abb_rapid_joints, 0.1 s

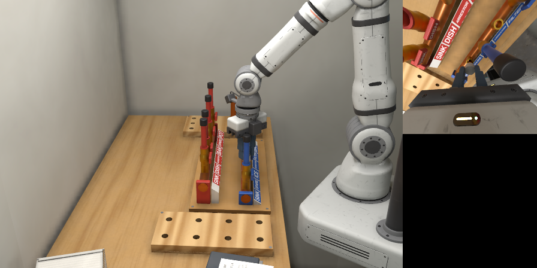R joints -27 3 135 0 42 44, 357 149 129, 0 0 -100, -30 -96 0, 23. Torso joints 473. Base. Camera -246 1136 749, 55 -71 -43, -80 -61 -2
MoveAbsJ [-26.7,2.6,135.2,-0.3,42.2,44.1], vmax, fine, tool0;
g_MoveTo 22.6;
Set_torso [472.9];
Set_base [0.0,0.0,0.0];

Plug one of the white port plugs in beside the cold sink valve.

MoveAbsJ [-26.7,3.1,135.4,-0.3,41.5,44.1], vmax, fine, tool0;
g_MoveTo 14.9;
Set_base [-0.1,0.0,0.0];
